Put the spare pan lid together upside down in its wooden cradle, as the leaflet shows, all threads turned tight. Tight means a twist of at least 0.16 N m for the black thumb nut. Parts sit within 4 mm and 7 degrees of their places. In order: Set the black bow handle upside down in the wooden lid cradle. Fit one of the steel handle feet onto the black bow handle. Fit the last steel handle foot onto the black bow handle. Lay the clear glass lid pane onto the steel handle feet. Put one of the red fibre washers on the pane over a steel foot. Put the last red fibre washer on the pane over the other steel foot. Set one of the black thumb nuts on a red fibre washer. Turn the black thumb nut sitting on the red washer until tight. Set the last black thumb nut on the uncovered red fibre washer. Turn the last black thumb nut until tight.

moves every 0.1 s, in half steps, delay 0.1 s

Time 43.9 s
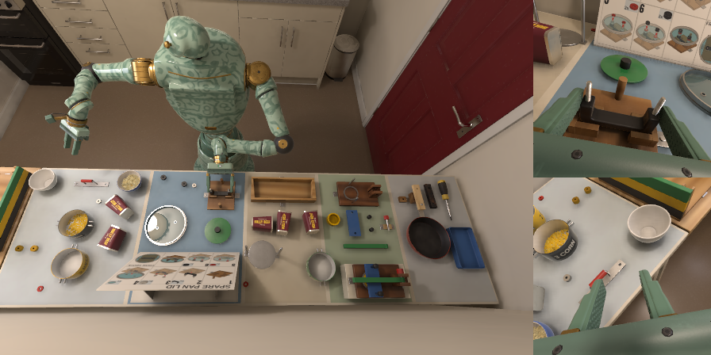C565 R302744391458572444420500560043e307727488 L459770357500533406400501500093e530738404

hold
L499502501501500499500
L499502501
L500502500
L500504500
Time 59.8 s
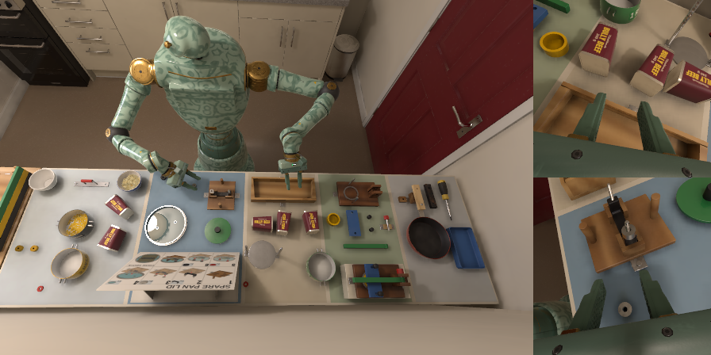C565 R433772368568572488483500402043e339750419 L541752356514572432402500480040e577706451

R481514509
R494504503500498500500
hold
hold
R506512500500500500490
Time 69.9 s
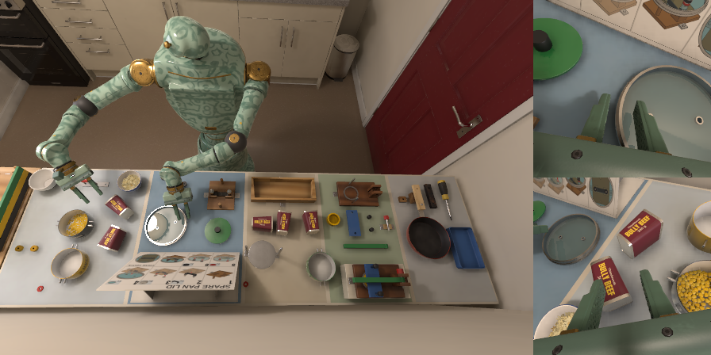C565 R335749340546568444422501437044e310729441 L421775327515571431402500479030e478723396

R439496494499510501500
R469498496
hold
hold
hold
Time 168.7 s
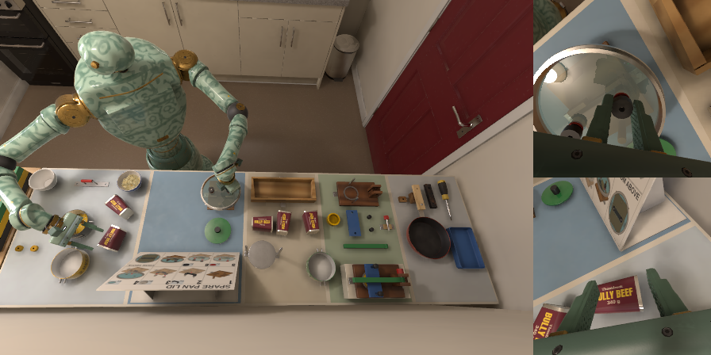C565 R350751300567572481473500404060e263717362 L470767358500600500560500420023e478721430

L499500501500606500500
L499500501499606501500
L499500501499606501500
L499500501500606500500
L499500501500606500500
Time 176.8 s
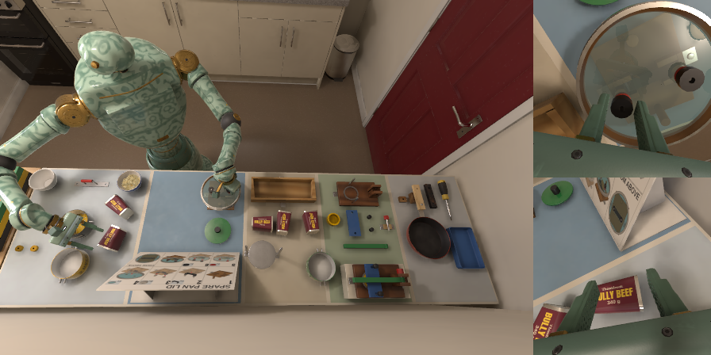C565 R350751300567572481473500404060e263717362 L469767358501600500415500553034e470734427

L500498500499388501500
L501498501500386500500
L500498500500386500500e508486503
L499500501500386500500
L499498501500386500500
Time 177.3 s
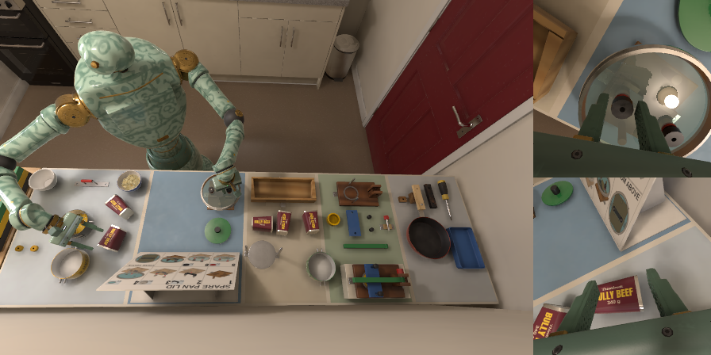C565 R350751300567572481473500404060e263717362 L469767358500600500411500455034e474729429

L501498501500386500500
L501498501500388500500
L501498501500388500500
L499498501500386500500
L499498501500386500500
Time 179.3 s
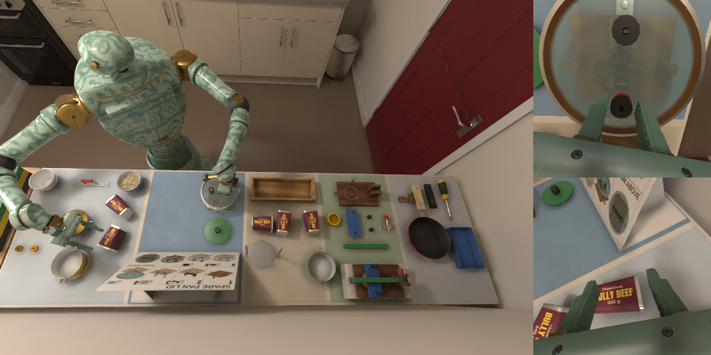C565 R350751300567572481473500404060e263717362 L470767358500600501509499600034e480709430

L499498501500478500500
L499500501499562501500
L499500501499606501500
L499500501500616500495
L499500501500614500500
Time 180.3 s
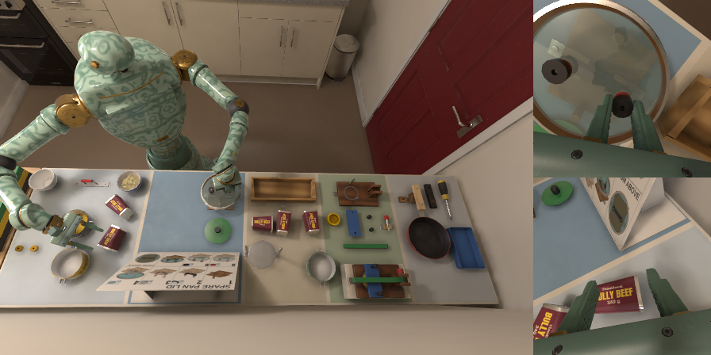C565 R350751300567572481473500404060e263717362 L470767358501600500595499531023e479715430

L500500500500612500500
L500500500500612500500
L501500501500614500500
L501500501500616500500
L501500501500614500500
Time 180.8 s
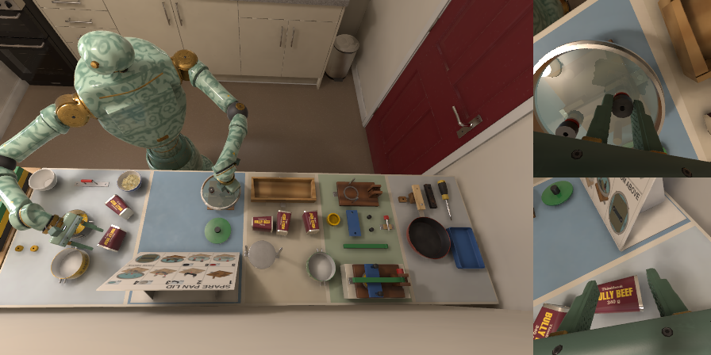C565 R350751300567572481473500404060e263717362 L469767358501600500568500426023e478720430

L501500501500614500500
L501500501500614500500
L501500501500614500500e489526497
L501500501500614500500
L500500500500614500500
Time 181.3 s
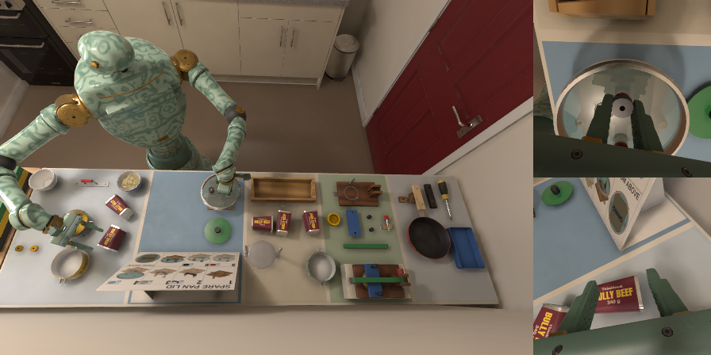C565 R350751300567572481473500404060e263717362 L469767358500600500471500404023e476725429

L500500500500614500500
L501500499499614501500
L501500499499612501500
L500500500500614500500
L501500501499614499500
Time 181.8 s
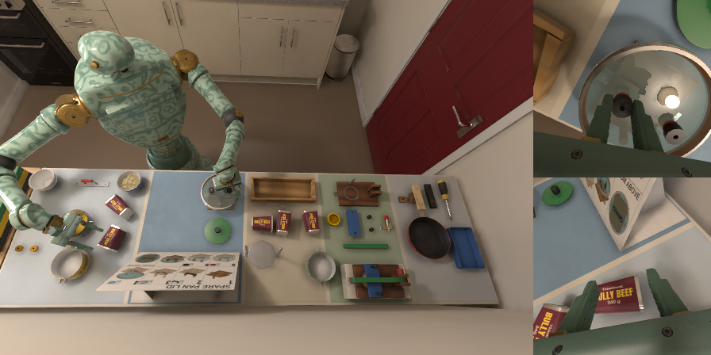C565 R350751300567572481473500404060e263717362 L469767358500600500403500477023e473729428

L501500501499614501500
L500500500500614500500
L500500500500606500500
L499500501500568500500
L499500501499526499500
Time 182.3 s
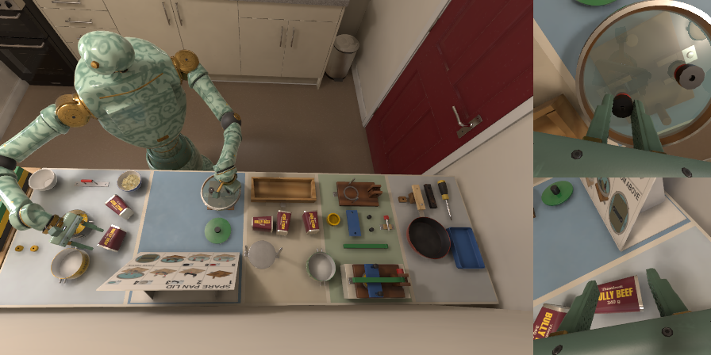C565 R350751300567572481473500404060e263717362 L470767358500600500427500568023e470733427

hold
hold
L499500501500454500511e501498499
L499500501500408500500
L500500500500388500500
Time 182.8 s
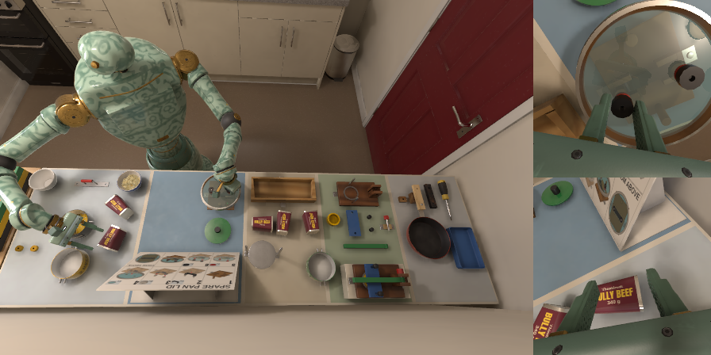C565 R350751300567572481473500404060e263717362 L470767358500600500422500563028e470734428

L500498500500386500500
L501498501500386500500
L501498501500386500500
L499500501500386500500e507488502
L499498501500386500500
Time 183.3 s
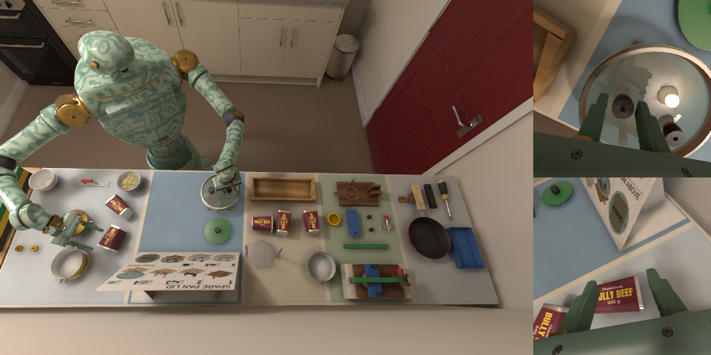C565 R350751300567572481473500404060e263717362 L470767358500600500410500455034e474729429

L499498501500386500500
L501498501500386500500
L501498501500386500500
L501500501501386501500
L500498500501386501500
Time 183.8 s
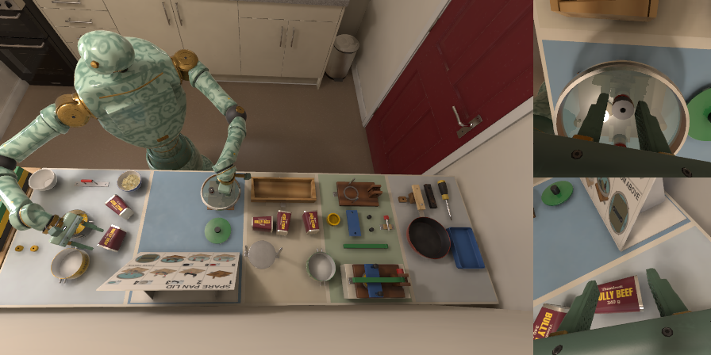C565 R350751300567572481473500404060e263717362 L470767358501600500493500400034e476725430

L500498500500386500500
L499498501500388500500
L499500501500386500500
L500498500500386500500
L501498501500386500500
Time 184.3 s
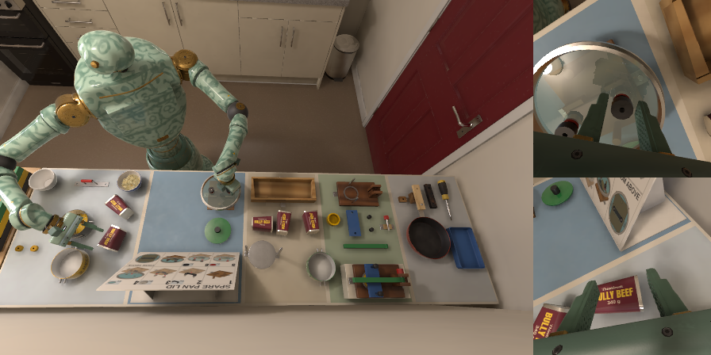C565 R350751300567572481473500404060e263717362 L470768358501600500583499444034e478720430

L500498503500386500500
L499498501500386500500e503488500
L500498500500386500500
L500500500500386500500
L500498503500388500500
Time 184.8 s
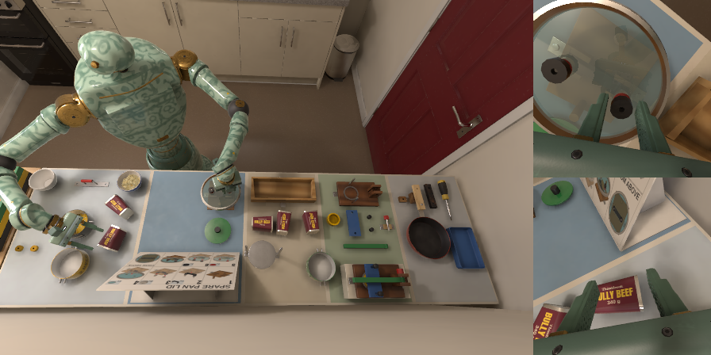C565 R350751300567572481473500404060e263717362 L470767358501600500590499543034e479715430

L500498503499386501500
L500498500499386501500
L500500500501388501500
L499498501500386500500
L499498501500402500485
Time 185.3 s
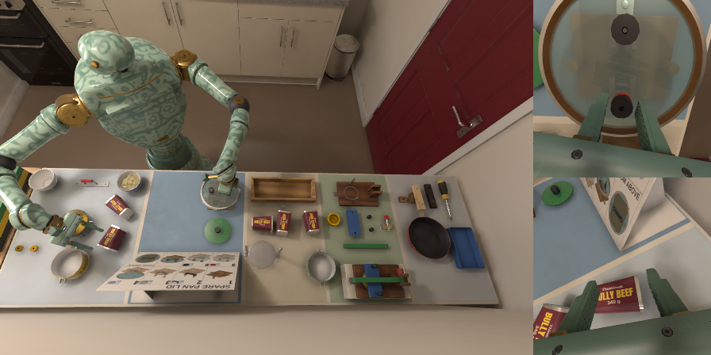C565 R350751300567572481473500404060e263717362 L470768358500600501509499600034e480710430

L501498501500478500500
L500500500500562500500
L499500501500606500500
L499500501500614500500
L499500501500616500494
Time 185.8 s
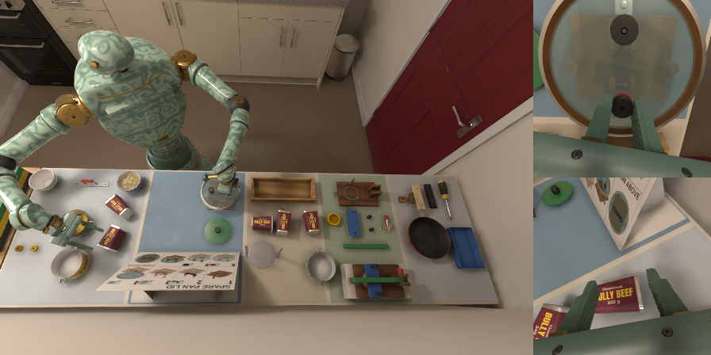C565 R350751300567572481473500404060e263717362 L470767358500600500531499595024e480710430

L500500500500614500500
L501500501500614500500
L500500503499614501500
L500500503500614500500
L500500500500614500500
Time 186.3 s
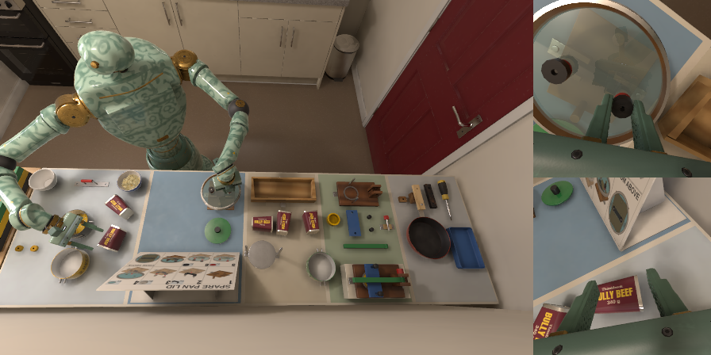C565 R350751300567572481473500404060e263717362 L470767358500600500598500521024e480715430

L500500500500612500500
L500500500500612500500
L501500501500614500500
L501500501500616500500
L501500501500614500500
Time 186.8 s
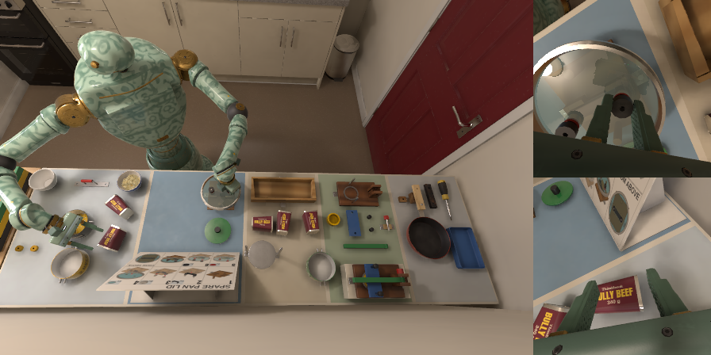C565 R350751300567572481473500404060e263717362 L469767358500600500575500434024e478720430

L501500501500614500500
L500500500499612501500
L500500500499614501500
L500500500500616500500
L500500500499614499500
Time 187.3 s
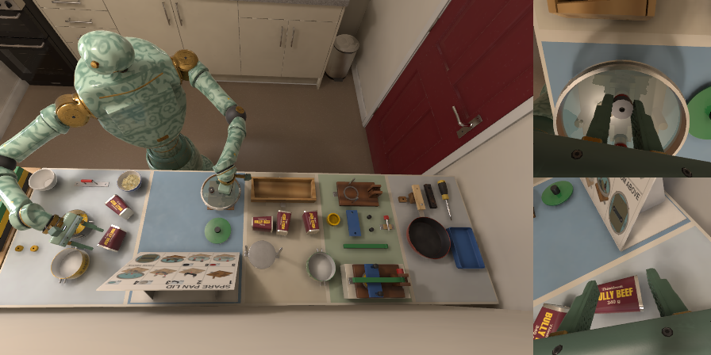C565 R350751300567572481473500404060e263717362 L470767358500600500471500404023e476725429

L500500500499614501500
L499500501499614501500e487524498
L499500501500614500500
L499500501500614500500
L500500500499614501500
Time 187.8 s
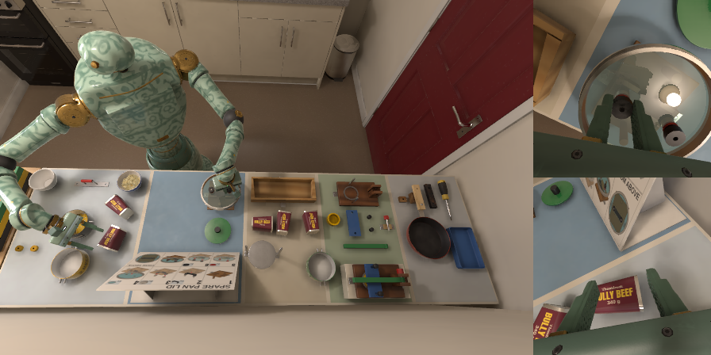C565 R350751300567572481473500404060e263717362 L470767358500600500403500477023e473730428

L500500500499614501500
L500500500500614500500
L500500500500606500500
L501500501499568501500
hold
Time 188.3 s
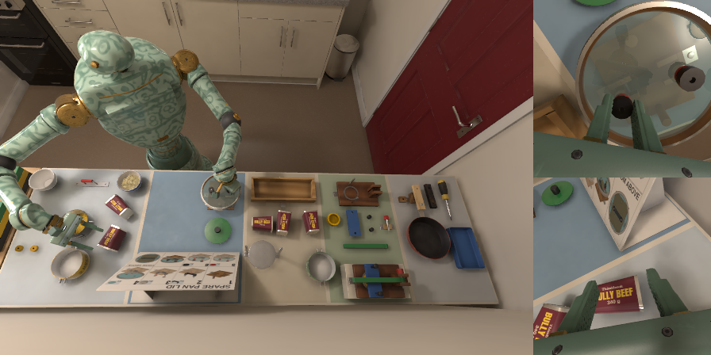C565 R350751300567572481473500404060e263717362 L469768358500600501427500568023e470733427

hold
hold
L500500500500454500511
L500500500500408500500e507492502
L499498501500388500500
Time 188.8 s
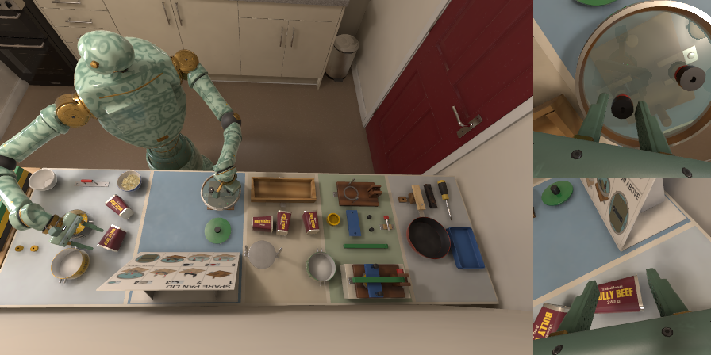C565 R350751300567572481473500404060e263717362 L470768358500600500416500555034e470733428

L499498501500386500500
L500498503500386500500
L501498501500384500500
L500498500500386500500
L500498500500386500500
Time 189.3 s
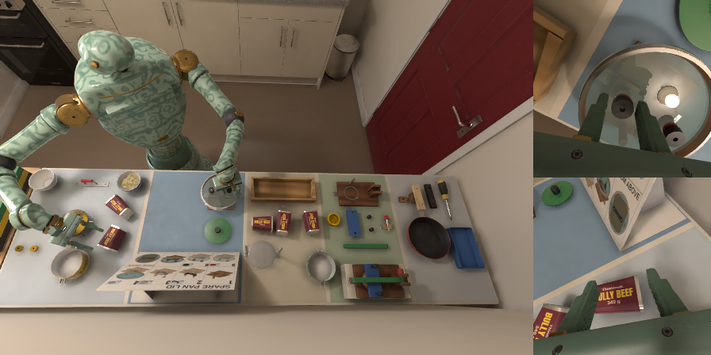C565 R350751300567572481473500404060e263717362 L470768358500600500411500455034e474729429

L499500501500386500500e507488502
L499498501500386500500
L499500501500386500500
L501498501500386500500
L501498501500386500500
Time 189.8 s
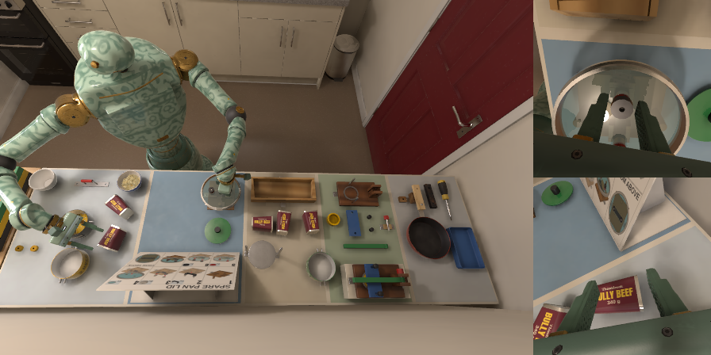C565 R350751300567572481473500404060e263717362 L470768358501600500494500400034e476725430

L499498501501386501500
L499498501500386500500
L500498500500386500500
L501498501500386500500
L500500503500386500500
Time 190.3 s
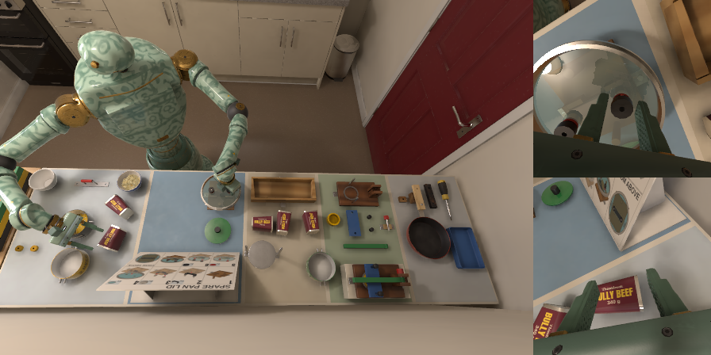C565 R350751300567572481473500404060e263717362 L470768358501600500583500444034e478720430

L499498501500386500500
L500498500500386500500
L500498500500386500500
L499500501499386501500e504488502
L500498503499386501500
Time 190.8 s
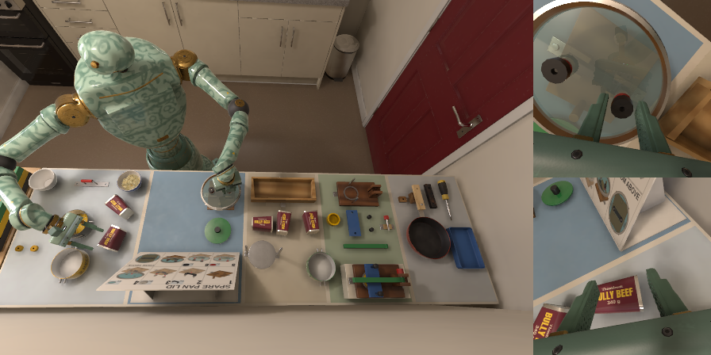C565 R350751300567572481473500404060e263717362 L470768358501600500590499544034e479714430

L501498501500394500500
L500498500500432500500
L499500501500474500500
hold
hold
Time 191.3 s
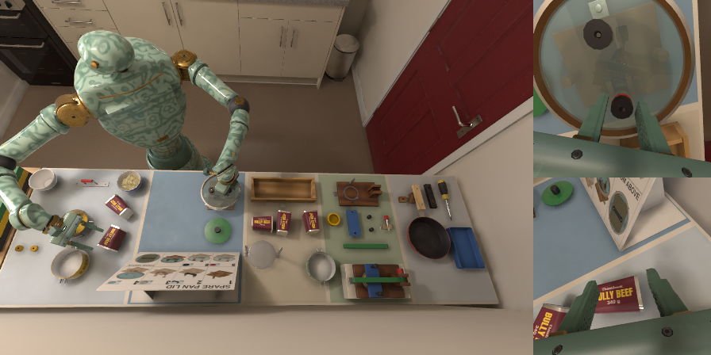C565 R350751300567572481473500404060e263717362 L470768358501600500548500588034e480711430

L500498500500548500485
L500498500500594500500
L499500501500612500500
L499500501500612500500
L499500501500612500500
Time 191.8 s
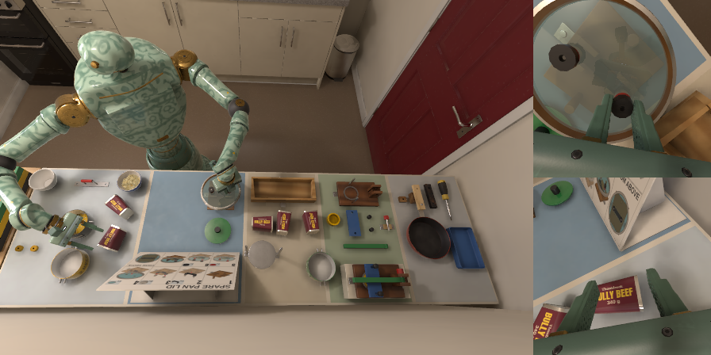C565 R350751300567572481473500404060e263717362 L470768358501600500586500551024e480714430

L500500500500612500495
L500500500500614500500
L501500501500614500500
L501500501500612500500
L501500501500614500500
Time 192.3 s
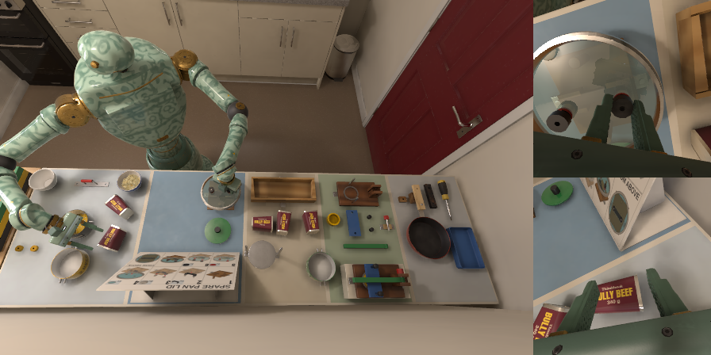C565 R350751300567572481473500404060e263717362 L469768358500600500588500453024e478719430

L501500501500614500500
L501500501500614500500
L500500500500612500500
L500500500500612500500
L500500500500614500500
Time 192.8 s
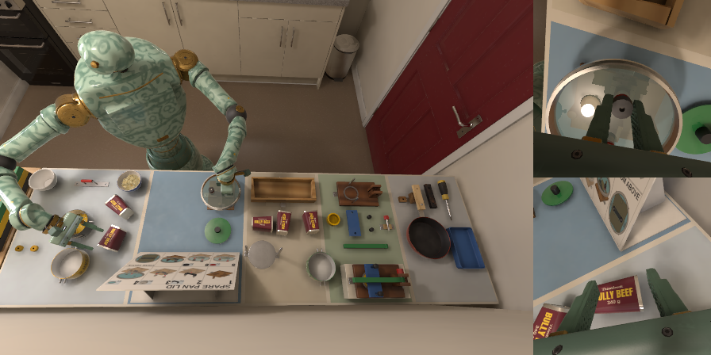C565 R350751300567572481473500404060e263717362 L470768358500600500505500400023e477724430

L500500500499614499500
L501500501497614500500e490526498
L500500503500608500500
L500498500500464500500
L499500501500420500504
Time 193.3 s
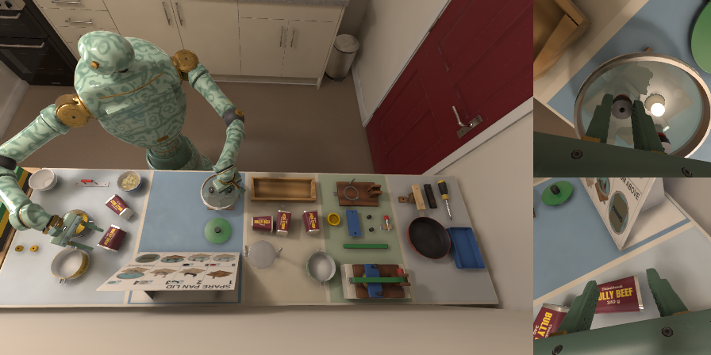C565 R350751300567572481473500404060e263717362 L470768358501600500418500443024e474729429

L499498501500456500500
L500498500
hold
L500498500500512500500
L500498500500542500500
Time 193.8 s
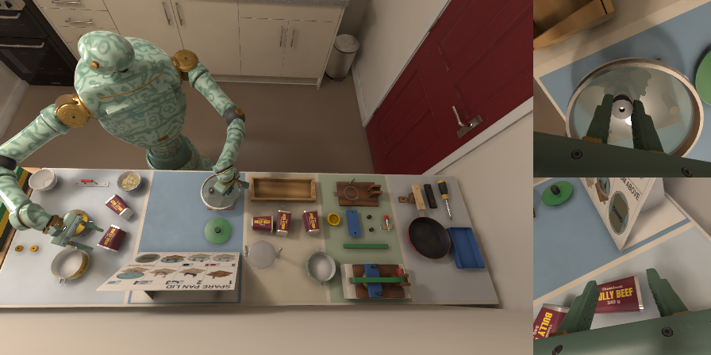C565 R350751300567572481473500404060e263717362 L470768358501600500442501419023e475727429

L499500501500552500500
L500498503500534500500
hold
hold
L499498501500500500517
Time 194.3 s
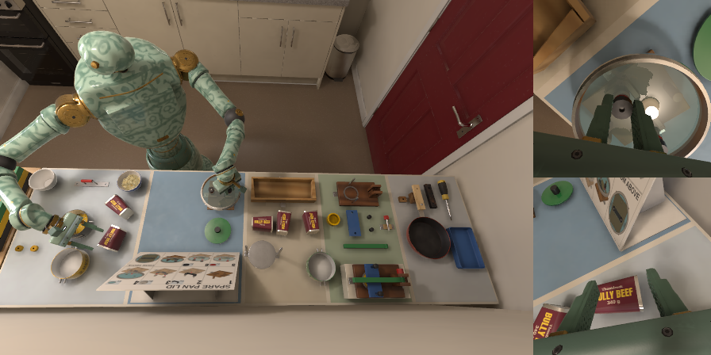C565 R350751300567572481473500404060e263717362 L470768358501600500423500437023e474728429

hold
hold
L500500500
hold
hold
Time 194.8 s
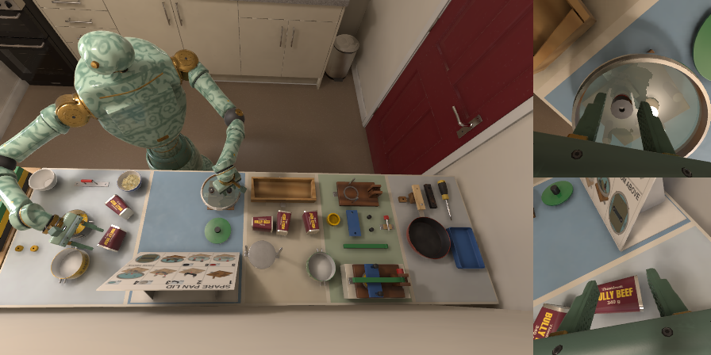C565 R350751300567572481473500404060e263717362 L470768358501600500423500437040e474728429

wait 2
L503478503499500499500
L508458509499500496500
L529440522493500487500
L548434537488500478519
L563438550485500475500
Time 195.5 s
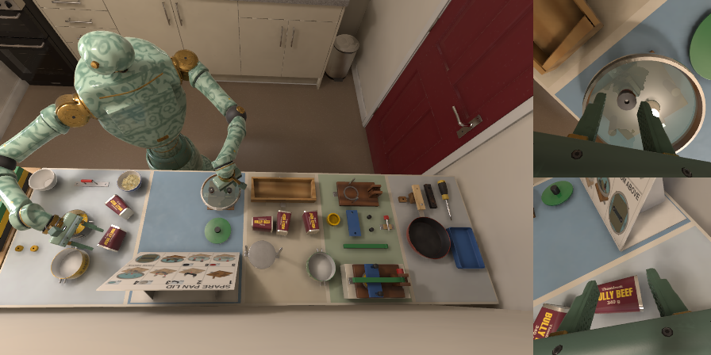C565 R350751300567572481473500404060e263717362 L471762359503600499423502437040e478724431

L572452556485500473500
L580464562485500473500
L581474564485500473500
L581480566485498473500
L581486566485498473500
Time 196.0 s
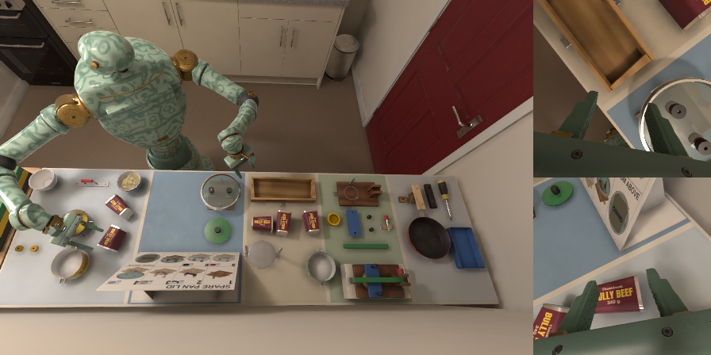C565 R350751300567572481473500404060e263717362 L489749373526595485424511436059e491722450

L581488566485500473500
L580488565487500474500
L578486564487500474500
L574486559487500477500
L559488549489500480500
